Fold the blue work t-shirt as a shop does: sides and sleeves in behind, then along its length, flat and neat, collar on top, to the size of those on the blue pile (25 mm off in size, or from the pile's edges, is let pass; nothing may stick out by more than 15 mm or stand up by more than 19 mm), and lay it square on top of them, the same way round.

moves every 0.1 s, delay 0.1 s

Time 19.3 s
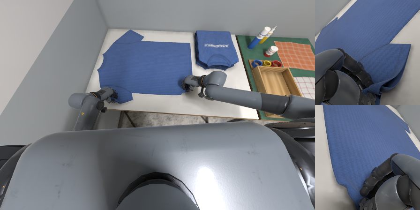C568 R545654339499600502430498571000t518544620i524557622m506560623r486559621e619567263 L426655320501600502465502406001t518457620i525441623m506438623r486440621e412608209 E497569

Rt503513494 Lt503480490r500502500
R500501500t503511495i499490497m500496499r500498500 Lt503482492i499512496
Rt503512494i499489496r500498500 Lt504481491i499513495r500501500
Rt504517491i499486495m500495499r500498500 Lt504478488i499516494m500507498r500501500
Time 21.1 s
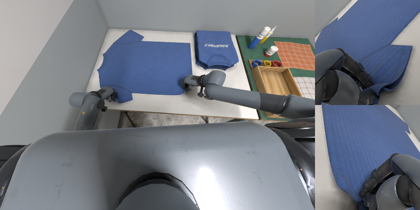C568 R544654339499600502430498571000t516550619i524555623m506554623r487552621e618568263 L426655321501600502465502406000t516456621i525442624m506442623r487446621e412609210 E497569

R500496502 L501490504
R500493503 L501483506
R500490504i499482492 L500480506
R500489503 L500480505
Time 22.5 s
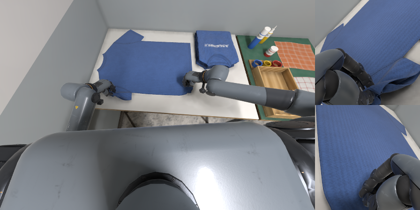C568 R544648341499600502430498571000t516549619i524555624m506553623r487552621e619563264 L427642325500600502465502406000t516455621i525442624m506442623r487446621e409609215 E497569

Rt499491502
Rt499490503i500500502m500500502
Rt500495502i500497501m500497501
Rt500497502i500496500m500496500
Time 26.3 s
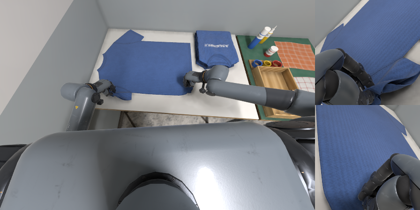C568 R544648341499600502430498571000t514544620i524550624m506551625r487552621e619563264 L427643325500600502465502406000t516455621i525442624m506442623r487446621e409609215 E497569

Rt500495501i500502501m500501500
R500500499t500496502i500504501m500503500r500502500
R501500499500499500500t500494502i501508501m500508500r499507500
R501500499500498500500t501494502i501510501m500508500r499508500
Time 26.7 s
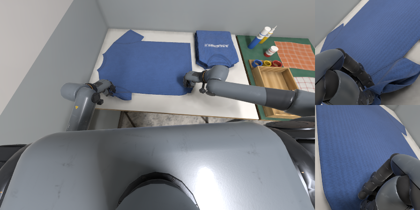C568 R544648341499600502430498571000t515538621i524553626m506552625r487552621e619563264 L427643325500600502465502406000t516455621i525442624m506442623r487446621e409609215 E497569

R501500498500497500500t501494501i501508500m500508500r499508500
Rm500505500r499506500
R500500498500498501500t501496501i500503499m500505500r500505500
R500500498500497501500t501496500i500504499m500505499r500505500
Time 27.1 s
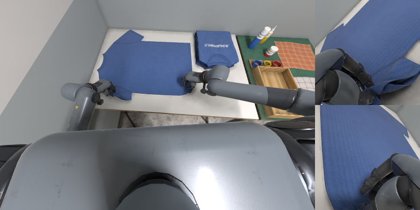C568 R545648340499600502428498569015t515531623i525563626m506562625r486561621e619562265 L427643325500600502465502406000t516455621i525442624m506442623r487446621e409609215 E497569

R501500498500497500500t501496500i500504499m500505499r500505500
R501500498500497500500t500494500i501506500m500506500r499506500
R501501497500497500500t500496501i500504500m500504500
R501501497500497500500t500494501i501506500m500506500r499506500
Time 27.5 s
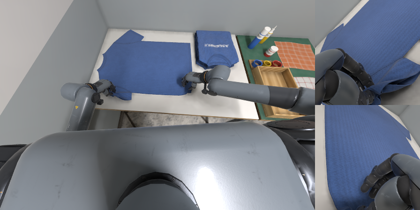C568 R545648340498600502425497566025t516526623i525567625m506568624r486567621e620560265 L427643325500600502465502406000t516455621i525442624m506442623r487446621e409609215 E497569

R501500498500497500500m500504500
R501500498500497500500t501493500i501507500m500507500r499507500
R501500498500497501500t501497500i500503500m500503500r500503500
R500500498500498501500t500493500i501506500m500506500r499506500
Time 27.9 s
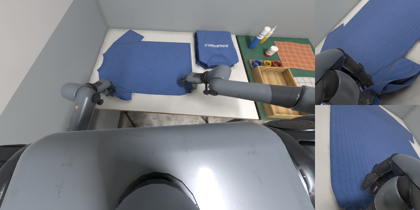C568 R546648339498600502422497562037t516520624i526574625m506574625r485574621e620559266 L427642325500600502465502406000t516455621i525442624m506442623r487446621e409609215 E497569

R500500498500498500500t500497500i500502500m500502500r500502500
R501500498500498500500t500493500i501506500m500506500r499506500
R501500499500498500500t500497500i500503500m500503500r500503500
R500501499500498500500t500495500i501506500m500506500r499506500
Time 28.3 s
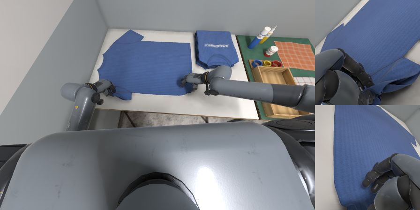C568 R546648338497600502420497560047t517515624i526578625m506579625r485579621e620557266 L427642325500600502465502406000t516455621i525442624m506442623r487446621e409609215 E497569

R501503499
R502507498
R502510497i500501500m500501500
R501511498e499505501
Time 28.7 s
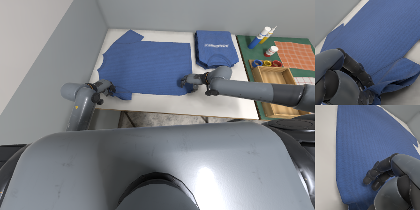C568 R546650337497600502419497558057t517510624i527584625m506584625r484584621e620557266 L427643325500600502465502406000t516455621i525442624m506442623r487446621e409609215 E497569

R500510500e498504504
R499507501e498505503
R500504500
R501504499
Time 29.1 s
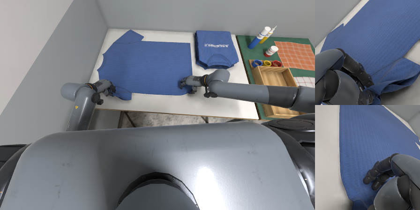C568 R546654337497600502419497558059t517509624i527584625m506584625r484584621e619559267 L427642325500600502465502406000t516455621i525442624m506442623r487446621e409609215 E497569

hold
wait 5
Rm500499500r500499500
R500504500t500503500i500498500r500495500
R499504501t501511500i500494500m500497500r501494500
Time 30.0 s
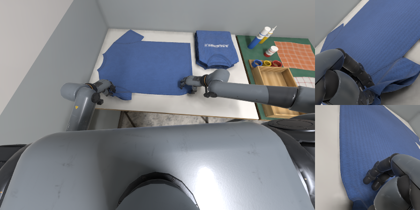C568 R546654337498600502419497558059t517509624i527584625m506584624r484584621e619560267 L427642325500600502465502406000t516455621i525442624m506442623r487446621e409609215 E497569

Rt501522497i499489499m500494499
R499504501t503534494i499483498m500491499
R499504501t503534491i499482496m500489498r500496500
R499503501t502518495i499486498m500490499r501492500
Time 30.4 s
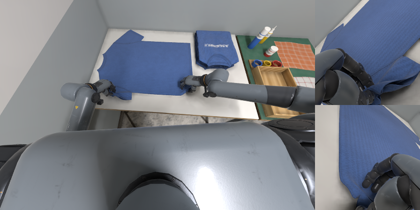C568 R545654338497600502419496558026t518533621i526572624m506577623r485578621e619560268 L427642325500600502465502406000t516455621i525442624m506442623r487446621e409609215 E497569

Rt500501501i499493500m500492500r501489500
R500502500t499493504i500498501r501491500
R499502501t499489504i500502501m500500501r500497500
Rt498487503i500505501m500502501r500501500
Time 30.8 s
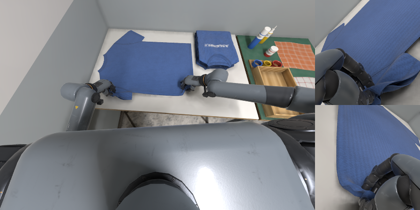C568 R545654338497600502419496558010t518539620i525564623m506567623r486568621e619561268 L427642325500600502465502406000t516455621i525442624m506442623r487446621e409609215 E497569

R499502501t499484503i501510502m500506502r499506500
R499502501t499489502i501508502m500504502r500503500
R499503501t499491502i501507502m500504502r500502500
R499504501t499495501i500502501m500500501r500498500
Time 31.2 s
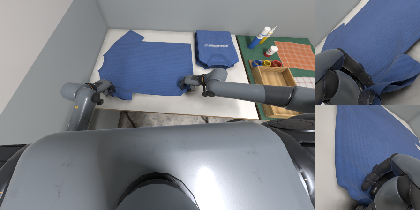C568 R544654339497600503419496558029t517525623i526570625m506571624r485572621e619561268 L427642325500600502465502406000t516455621i525442624m506442623r487446621e409609215 E497569

hold
R500504501t500500501i500498500m500498500r500497500
R500504501t500505499i500497499r501494500
R499504501t501513497i499493498m500497499
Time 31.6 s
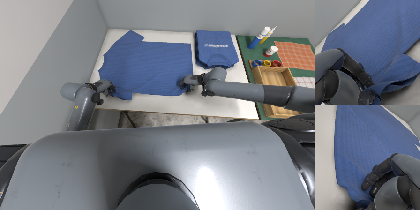C568 R543653339497600502419496558031t517523624i526570625m506569625r485569621e618562269 L427642325500600502465502406000t516455621i525442624m506442623r487446621e409609215 E497569

R499505501t501522494i499489497m500495498
R499504501t502526491i499486496m500493497r500498500
R500503501t503524490i499486496m500493498
R499502500t502515494m500494499r500497500
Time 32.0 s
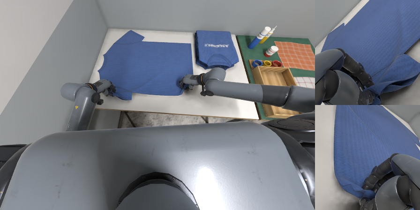C568 R542654340497600502419496558004t518542619i525560622m506564622r486564621e618563269 L427642325501600502465502406000t516455621i525442624m506442623r487446621e409609215 E497569

R500502500t502512496i499492498
Rt501509497i499493498m500496500r500497500
Rt501505499i500494499m500497500r500497500
Rt500501501i500496500m500498501r500497500
Rt500499501i500498500m500499500r500497500
Rt500498501i500499500m500499500r500497500
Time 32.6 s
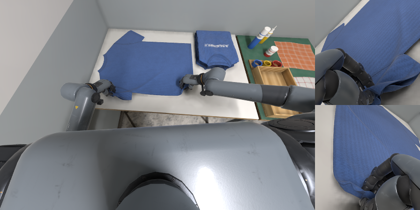C568 R542654340497600503419496558004t517540621i525559623m506562623r486560621e618563270 L427642325501600502465502406000t516455621i525442624m506442623r487446621e409609215 E497569

Rt500498501i500500501m500500501
Rt500497501i500501501
Rt500497501
Rr500499500
Rt500498501
Ri500502501
hold
hold
Rr500499500
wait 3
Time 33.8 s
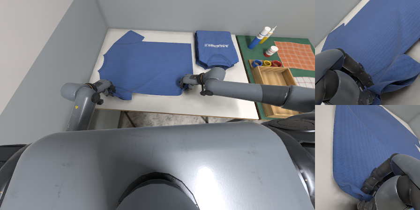C568 R542654340497600503419496558008t517535623i525558624m506561624r487556621e618563270 L427642325501600502465502406000t516456621i525442624m506442623r487446621e409609215 E497569

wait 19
R500504500t500498500r500501500
R499503501t500500501i500500501m500498501r500503500
R498503502t500502499i500500501m500500501r500500499
R498503502t501511497i500496498m500498499r500499500
Rt502521493i499491496m500496498r500497500
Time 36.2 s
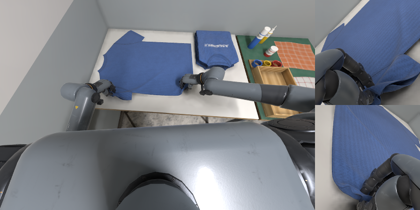C568 R541654341497600502419496558006t517535623i524557624m506559624r487557621e617563270 L427642325500600502465502406000t516456621i525442624m506442623r487446621e409609215 E497569

R500503501t504529488i499486494m500493497
R500503500t504531485i499483493m500492497
R500503500t504530484
Rt504531484m500491496r500498499
Ri499482492
